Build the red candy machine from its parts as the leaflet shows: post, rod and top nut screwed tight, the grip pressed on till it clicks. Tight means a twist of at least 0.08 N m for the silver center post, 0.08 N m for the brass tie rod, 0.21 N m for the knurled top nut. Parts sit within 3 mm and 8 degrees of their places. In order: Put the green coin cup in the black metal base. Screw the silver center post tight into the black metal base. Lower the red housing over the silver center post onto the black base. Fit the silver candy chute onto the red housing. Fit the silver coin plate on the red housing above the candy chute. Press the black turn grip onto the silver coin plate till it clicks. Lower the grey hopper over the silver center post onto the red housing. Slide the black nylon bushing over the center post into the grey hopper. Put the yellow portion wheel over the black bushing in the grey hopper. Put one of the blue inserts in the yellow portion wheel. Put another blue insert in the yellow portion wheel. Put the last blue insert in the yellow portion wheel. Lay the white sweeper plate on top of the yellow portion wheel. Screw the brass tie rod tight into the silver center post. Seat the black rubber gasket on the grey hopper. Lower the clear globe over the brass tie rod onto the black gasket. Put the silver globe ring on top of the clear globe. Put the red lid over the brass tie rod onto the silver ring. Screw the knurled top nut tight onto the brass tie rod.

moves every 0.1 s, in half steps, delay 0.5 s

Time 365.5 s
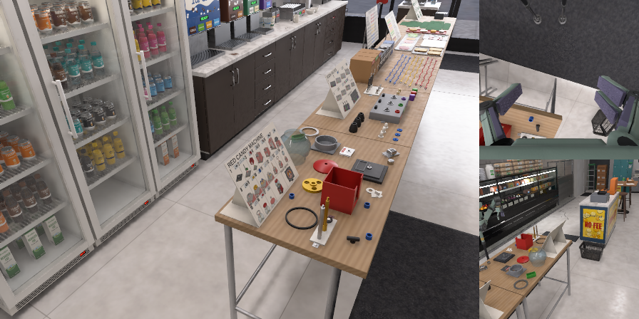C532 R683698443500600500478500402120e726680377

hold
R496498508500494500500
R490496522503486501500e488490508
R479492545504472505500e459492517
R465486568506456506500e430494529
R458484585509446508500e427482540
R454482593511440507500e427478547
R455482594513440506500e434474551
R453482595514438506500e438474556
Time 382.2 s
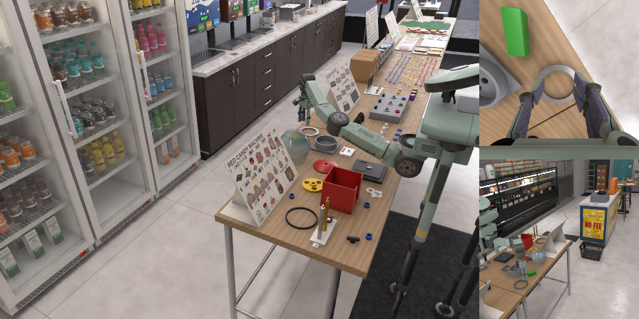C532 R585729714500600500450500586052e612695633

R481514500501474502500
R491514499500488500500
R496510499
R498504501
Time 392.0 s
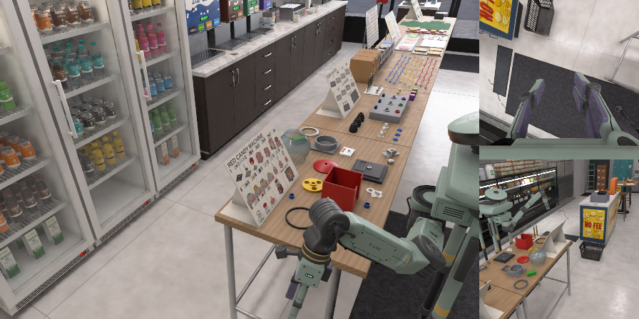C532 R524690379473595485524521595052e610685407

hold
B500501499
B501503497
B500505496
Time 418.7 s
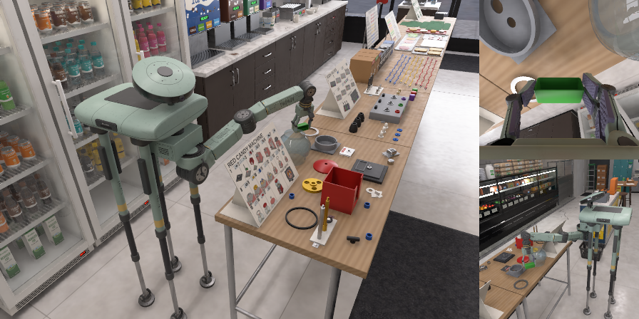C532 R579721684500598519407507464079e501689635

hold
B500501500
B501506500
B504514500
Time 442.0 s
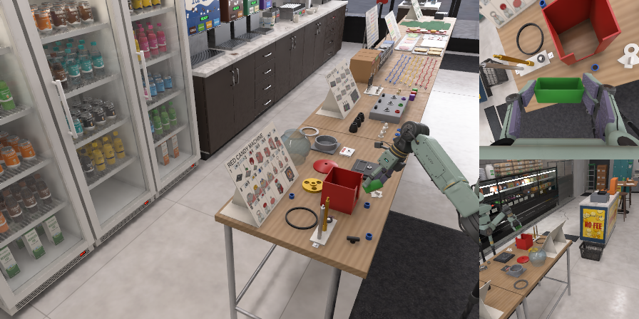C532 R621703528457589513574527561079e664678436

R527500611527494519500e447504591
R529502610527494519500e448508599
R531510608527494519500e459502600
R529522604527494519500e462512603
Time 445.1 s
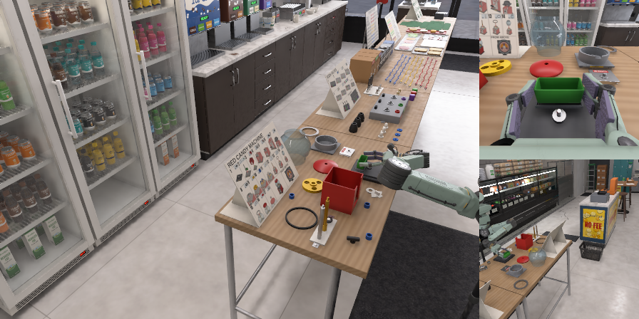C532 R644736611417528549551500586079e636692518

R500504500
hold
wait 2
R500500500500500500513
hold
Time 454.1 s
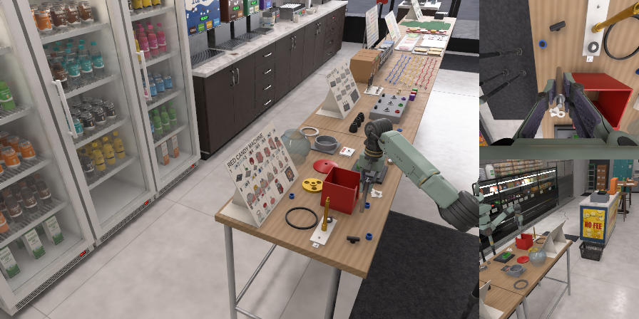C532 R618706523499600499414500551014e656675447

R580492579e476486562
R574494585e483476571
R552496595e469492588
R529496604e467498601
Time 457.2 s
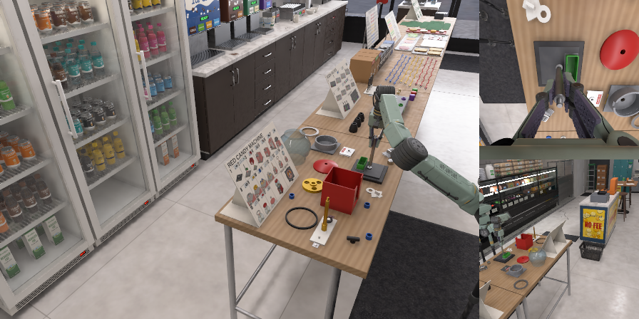C532 R650710608499600501414499551014e646672520

R500500500
R500502500
R500504500
R500506500
R498506501
R500504500
hold
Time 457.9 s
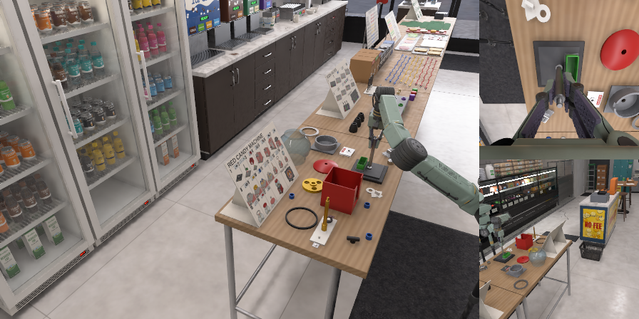C532 R650711608499600501414499551014e645672520

hold
R500504500498544501500
R500504500498590501500
R500504500498612501500
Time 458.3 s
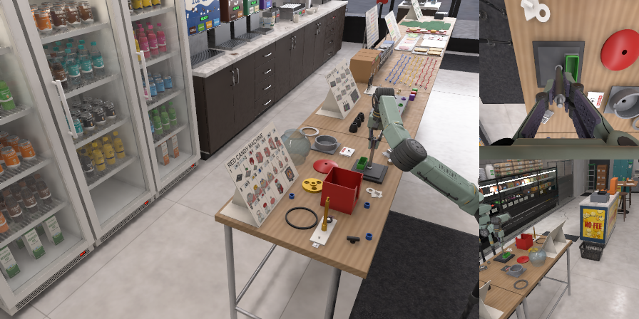C532 R650712608499600501414499551014e645672520

R500504500498612501500
R500504500498610501500e485536513
R502504499498612501500
R502504499498612501500
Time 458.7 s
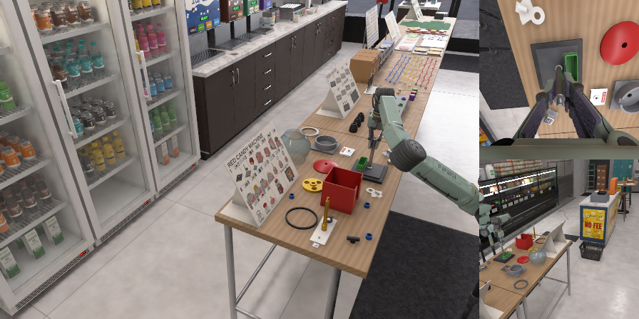C532 R650712608499600501433499574014e644674520

R501504497497612499500
R501502497497612499500
R501502497498612501500e499504503
R501502497498612501500
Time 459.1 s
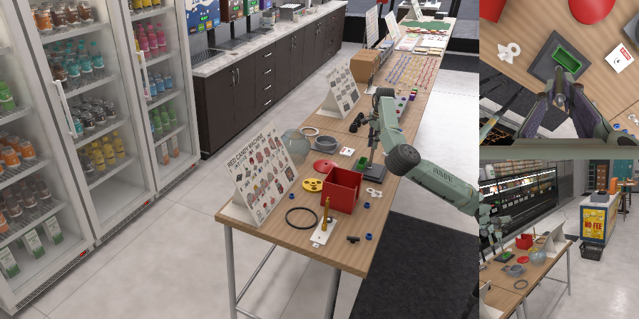C532 R650712608498600501507499600014e642681523

R501502497498614501500
R501502497496612501500e502494499
R501502497496612501500
R501502497498612501500
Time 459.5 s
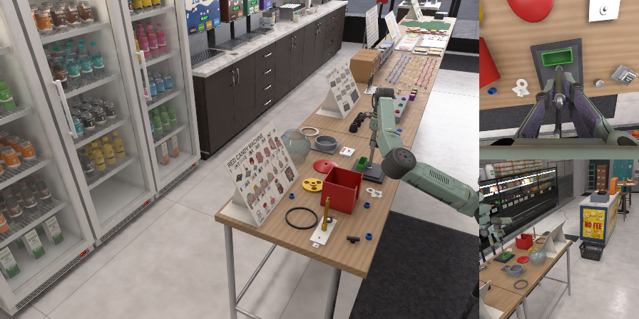C532 R650712608499600501583500556014e640684524

R501502496498612501500e501496496
R501502496498612501500
R499502496498610501500
R499502496498614501500e501496497
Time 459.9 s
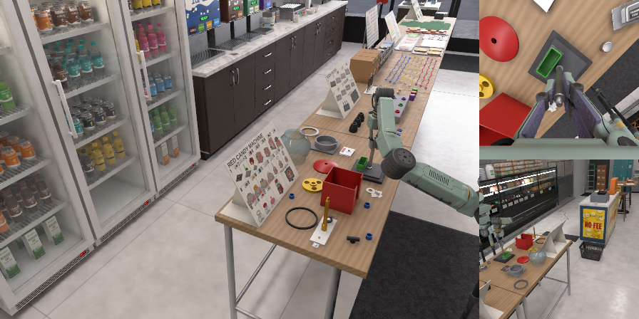C532 R650712608499600501599501489014e640684524

R499502496499614503500
R499502498499614503500
R499502498497612503500e501494497
R499502496498610501500
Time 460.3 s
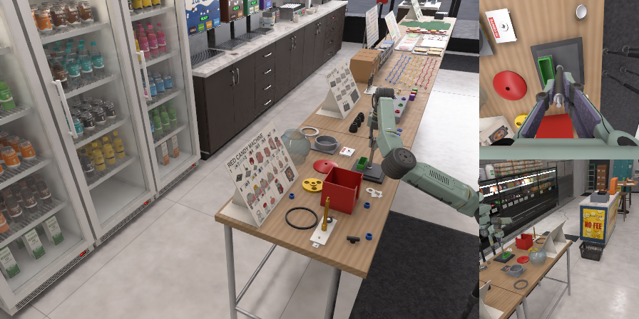C532 R650712608500600501553501415013e640685524

R499502496498610501500e498504501
R499502496498612501500e501494497
R499502498498612501500
R499502498499612503500
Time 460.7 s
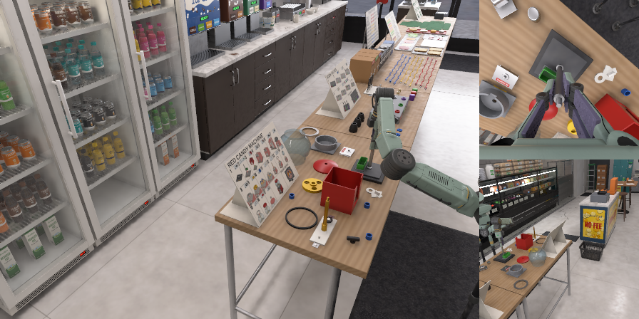C532 R650712608499600501485501401013e640684524

R499502498499604503500
R499502498498568501500
R497502499498528501500
hold
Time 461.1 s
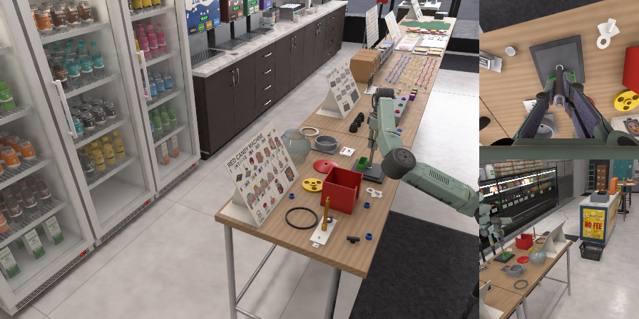C532 R650712608500600501418500442013e640684524

hold
R499502498499500503512
hold
R500502500
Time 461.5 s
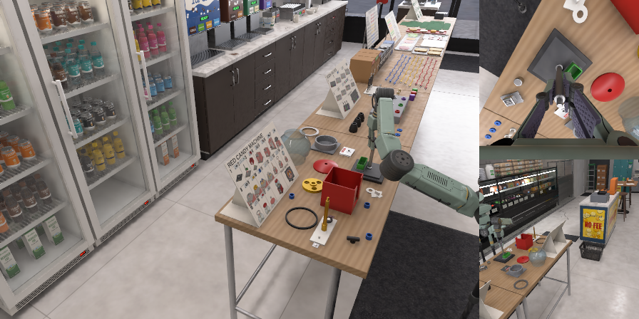C532 R650712608500600501401500489013e640687525

R501500502500498500500
R501500502500492500500
R500500500500456500500
R500500500502416499500
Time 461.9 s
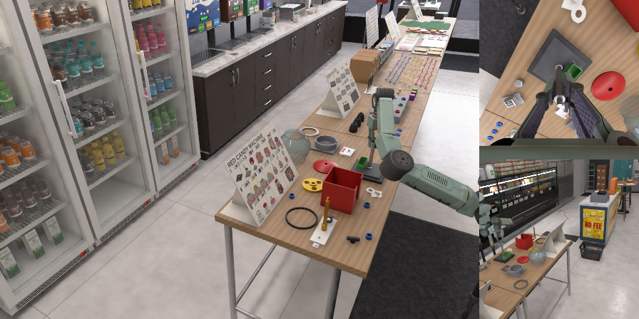C532 R650712608499600501401499489022e640687525

R500498500502394499500e506474487
R500498500501390497500
R500500500501392497500
R500500500502388499500
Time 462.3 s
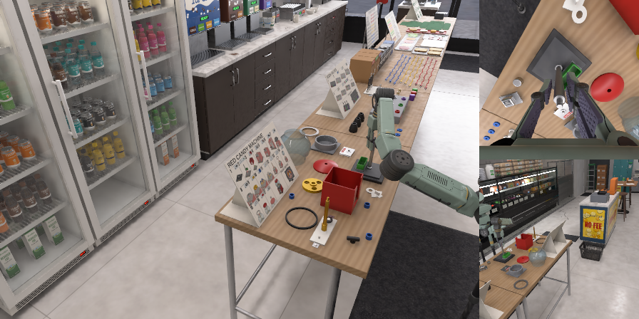C532 R650712608499600500403499477026e640686525

R500500500500392500500
R500500500502390499500
R500500500502392499500
R500500500502392499500e506484494
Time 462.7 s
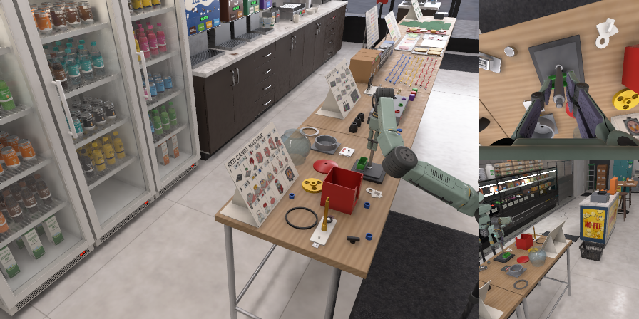C532 R650712608499600501448500415025e641681523

R500498500502392499500e503494497
R498500501502392499500
R500500500502392499500e500502500
R500500500502390499500
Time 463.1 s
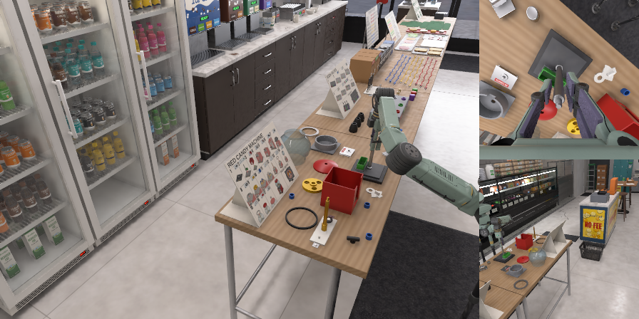C532 R650712608499600501524501403025e643676521

R500502500501390497500e496508501
R499498498501388497500
R500500500500390500500e498504501
R500500500500390500500e499502503
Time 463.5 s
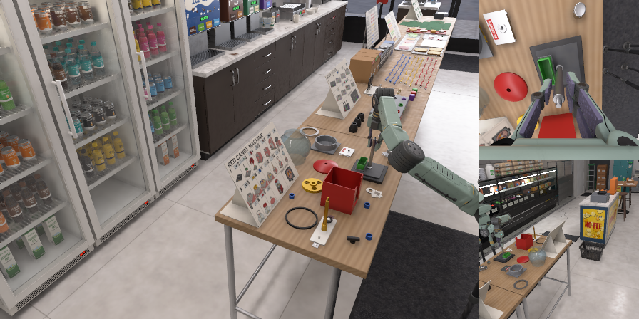C532 R650712608499600501586502449026e644675521

R501502502502392499500e500500500
R500500500502392499500e498502501
R501498497502388499500
R500500500501392497500e499504503
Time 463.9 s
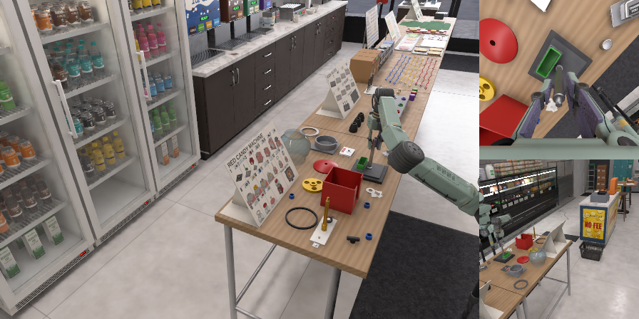C532 R650712608499600501597501526026e644675520

R500500500499392498500e499504503
R500502500499400498500e501502502
R500500500500434500500
R500500500500474500500
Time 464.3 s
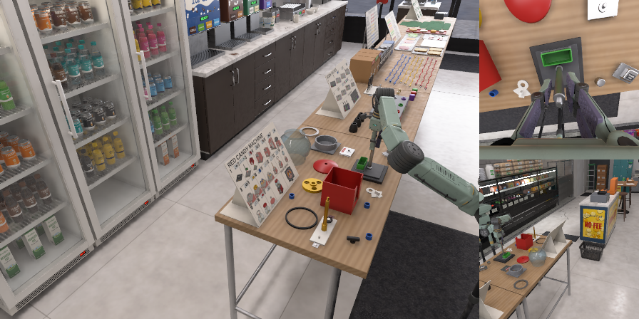C532 R650712608499600501549500587026e644674520

hold
R500500500500500500481
hold
hold
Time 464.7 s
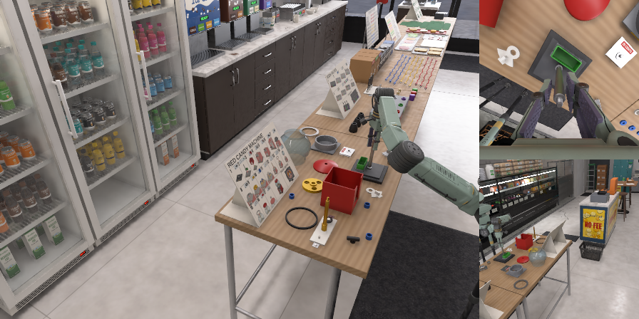C532 R650712608499600500485499599026e644675521

hold
hold
hold
hold
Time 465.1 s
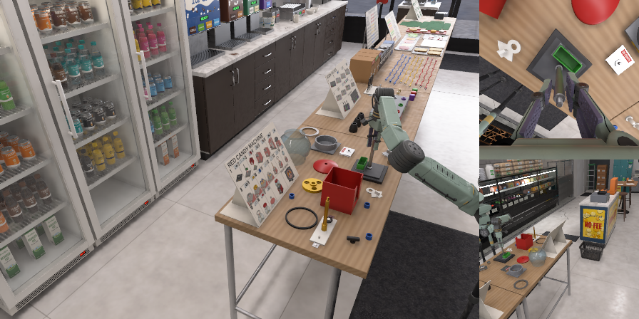C532 R650712608499600501483499599018e644675521

hold
R500500500500506500500
R500500500500544500500
R500500500501586502500
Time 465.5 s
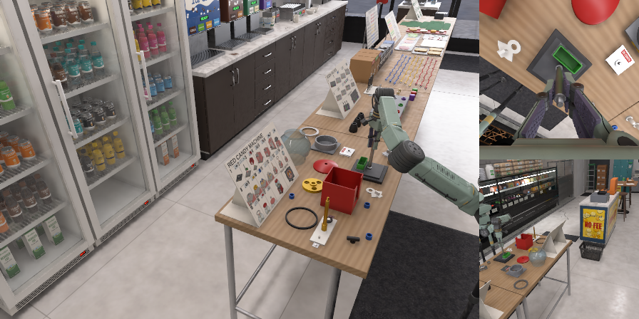C532 R650712608499600501483499599014e644675521

R500500500499608503500e487532511
R500500500498608501500
R500500500498608501500
R500500500498610501500
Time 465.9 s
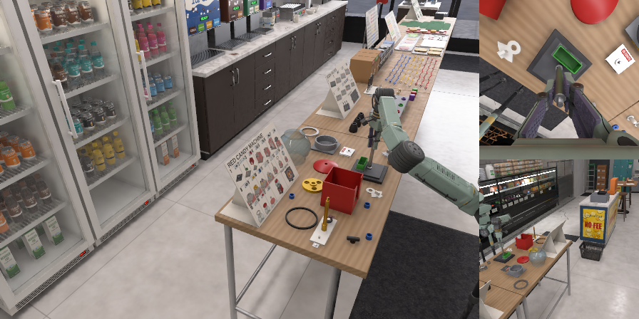C532 R650712608499600501504499600013e644675521

R500500500498608501500
R500500500498612501500
R500500500498612501500e500498500
R502500499498610501500
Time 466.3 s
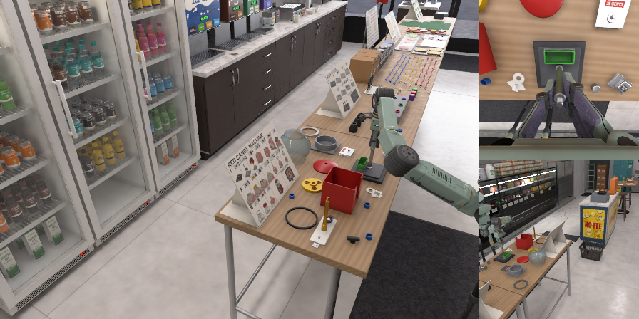C532 R650712608499600501567500574013e641681523

R502500499498608501500e501502502
R502500499498610501500e502496499
R502500499499610503500
R502500499499612503500e498506501
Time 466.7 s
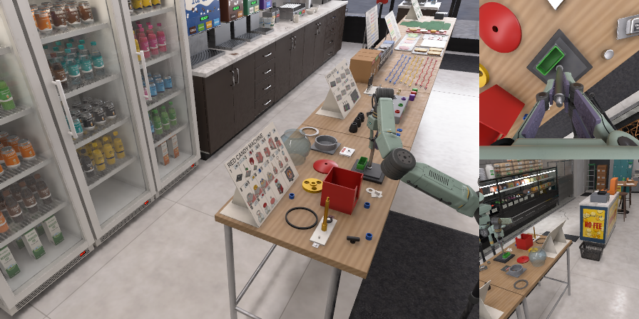C532 R650712608499600501600501504013e640684524

R502500499498610501500e503494497
R502500499498610501500
R501500497498610501500e500500500
R499500498498612501500e501494497
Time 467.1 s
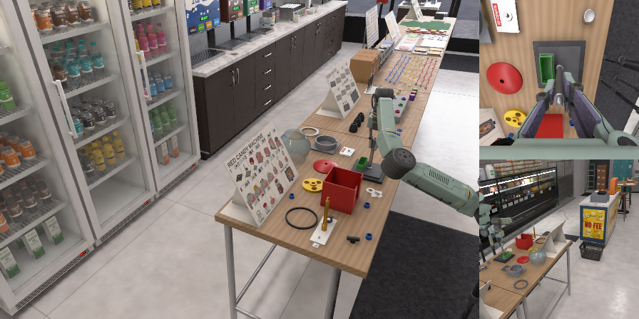C532 R650712608499600501566501425013e640684524

R499500498498610501500
R499500498498610501500
R499500498498610501500e502496499
R499500498498608501500
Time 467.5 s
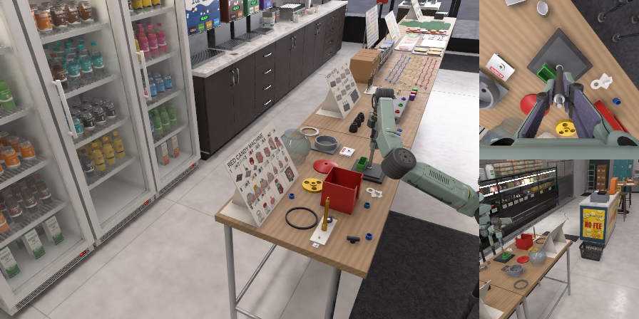C532 R650712608499600501501501400013e640684524

R499500498499608503500
R499500498499602503500
R499500498498564501500
R500500500498526501500
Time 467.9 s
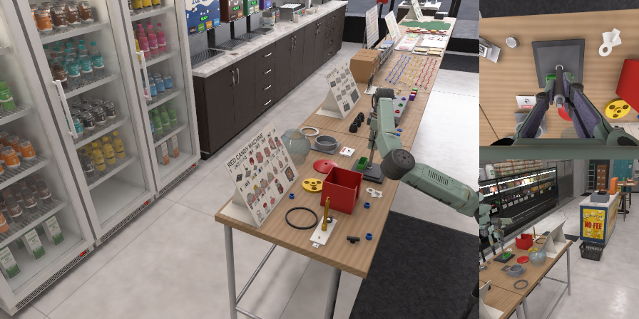C532 R650712608500600501429500429013e640685524

hold
hold
R499500498500500500512
hold
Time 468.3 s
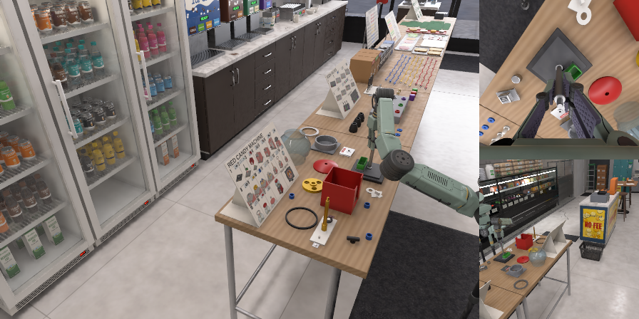C532 R650712608499600501401500490013e640687525

hold
hold
R501500502500492500500
R501500502500456500500
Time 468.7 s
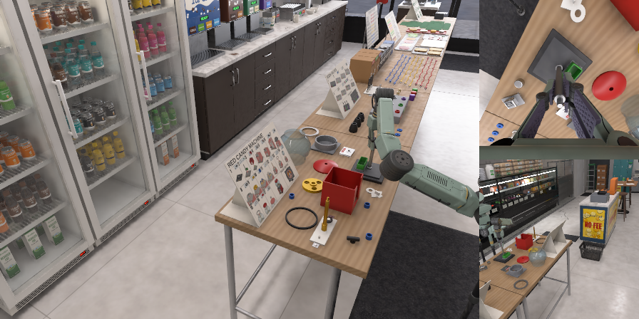C532 R650712608499600501400499490014e640687525

R500500500500416500500
R500500500502392499500
R500500500502390499500e506472486
R500500500502390499500
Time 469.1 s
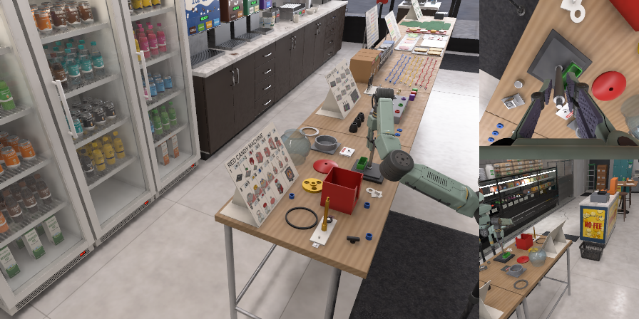C532 R650712608499600501401499488025e640687525

R500498500502388499500
R500500500502388499500
R500500500502390499500
R499500498501390497500
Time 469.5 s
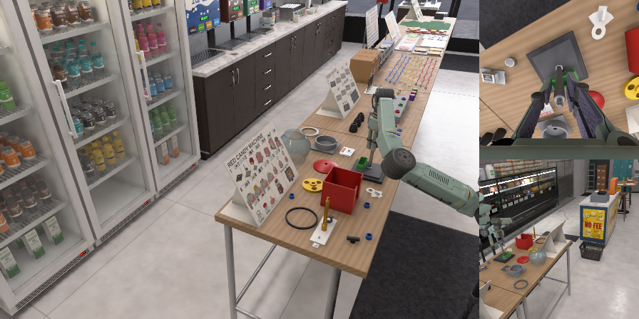C532 R650712608499600501438500422025e641683524

R499498498501390497500
R500500500502390499500e504492499
R501500502500390500500
R500500500499390498500e499506503
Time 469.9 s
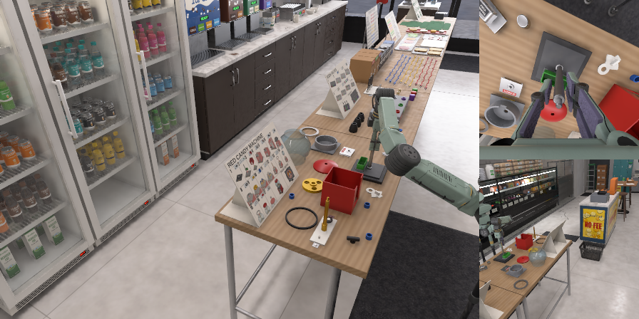C532 R650712608499600501513501401025e643677521

R500498500502390499500
R500500500502390499500e497504499
R500500500502388499500e498504501
R500502500502390499500e500500500
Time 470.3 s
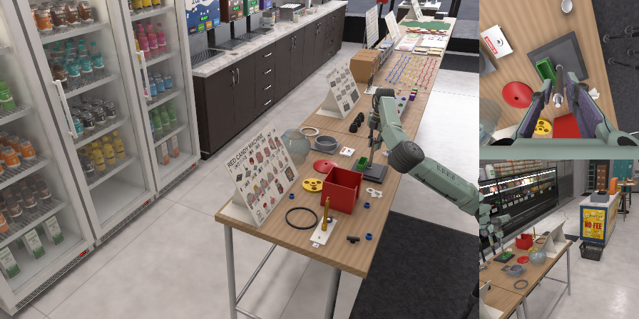C532 R650713608499600501573501432025e644675521

R500500500500388500500e500502500
R500498500500390500500e499502503
R500500500502392499500e497508503
R500500500502390499500
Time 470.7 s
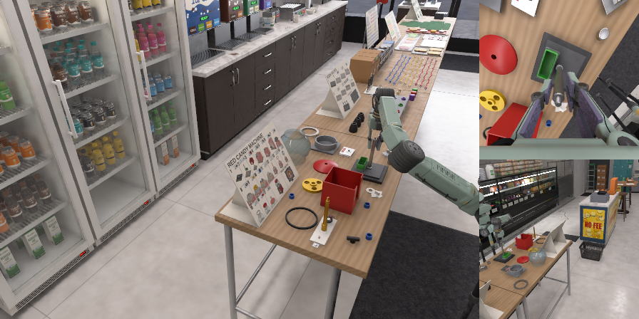C532 R650712608499600501599501515025e644675521

R500500500501390497500e502498499
R500498500502390499500e499500503
R500502500500396500500
R500502500500434500500
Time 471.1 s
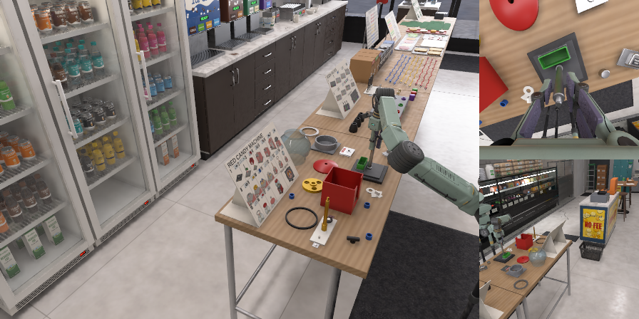C532 R650712608499600501558500581025e644675521

R500500500500476500500
hold
R500500500500500500481
hold
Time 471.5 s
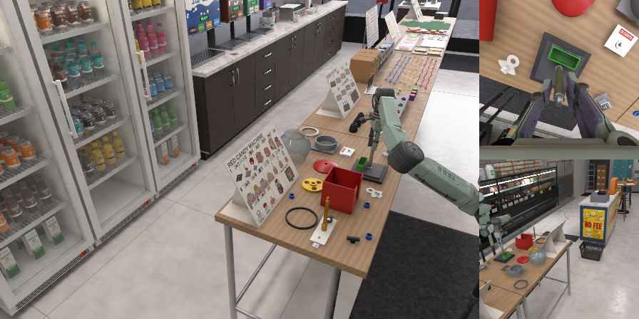C532 R650712608499600501494499600025e644674521

hold
hold
hold
hold
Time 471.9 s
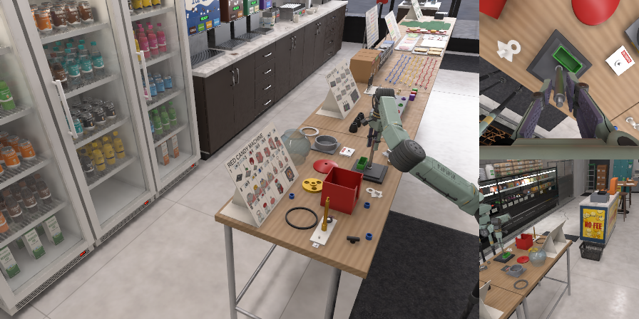C532 R650712608499600500483499598025e645674520

hold
hold
R500500500500508500500
R500500500500544500500
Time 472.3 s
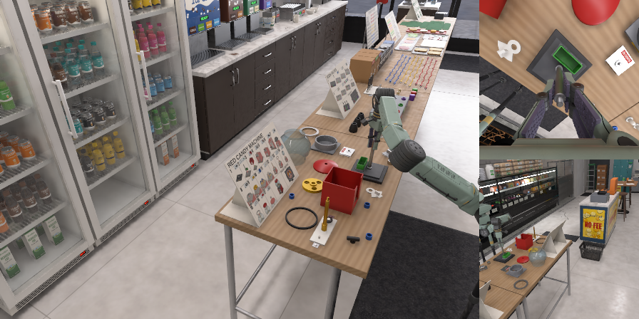C532 R650712608499600500483499599014e645674520

R500500500500584500500
R500500500500604500500
R500500500498608501500
R500500500498612501500
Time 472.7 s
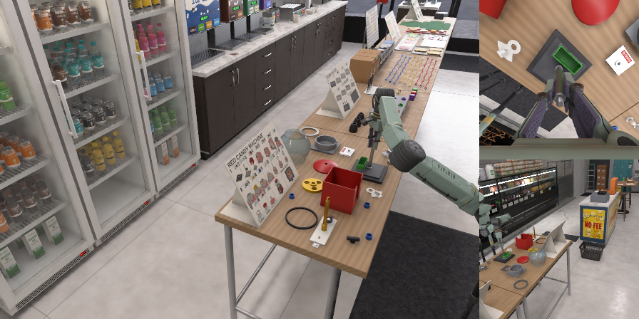C532 R650712608499600500489499599013e644674520

R500500500498610501500
R500500500498610501500
R500500500498610501500
R500500500498610501500
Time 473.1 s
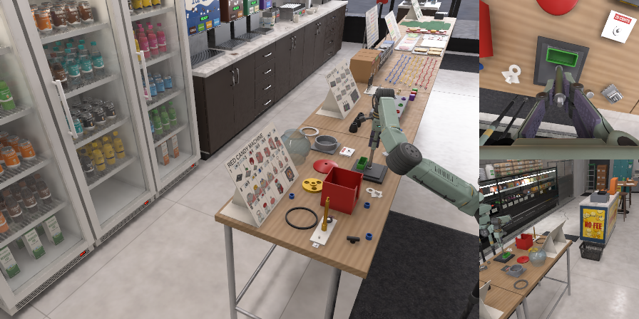C532 R650712608499600501559500581013e642678522

R500500500498610501500e501500504
R500500500498610501500
R502500499499612503500e499504503
R502500499499612503500e501494497
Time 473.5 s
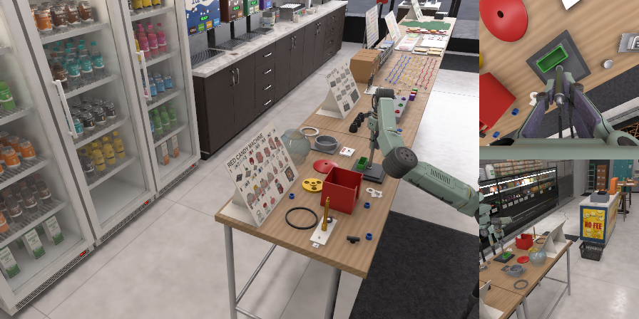C532 R650713608499600501599501514013e640683523

R502500499499610503500
R502500499498610501500
R502500499498610501500e502498499
R502500499498610501500
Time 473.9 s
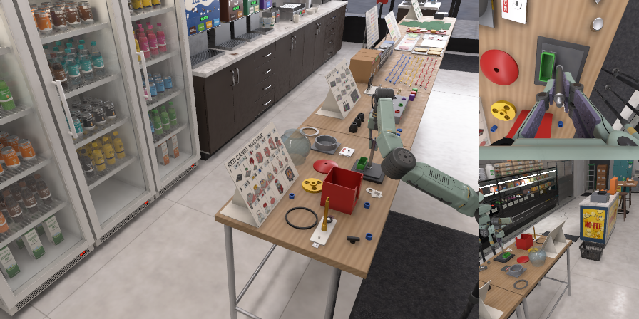C532 R650713608499600501579501439013e640685524

R501500497498610501500e498504501
R499500498498610501500e501494496
R499500498498610501500
R499500498498608501500e499506503
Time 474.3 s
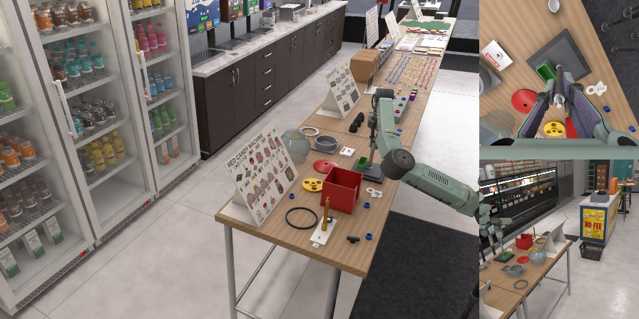C532 R650713608499600501512501401013e640685524

R499500498498612501500e502494499
R499500498498608501500
R499500498498602501500
R499500498498564501500
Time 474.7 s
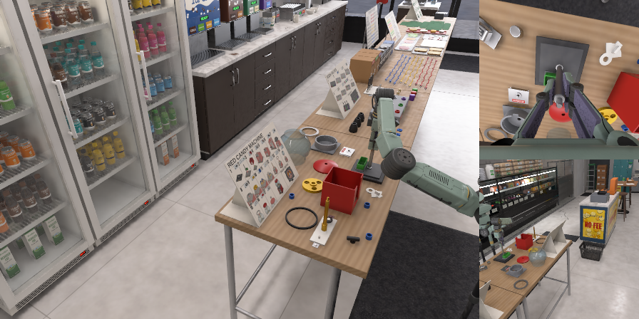C532 R650713608499600501446500416013e640685524

R499500498498526501500
hold
hold
R499500498500500500512
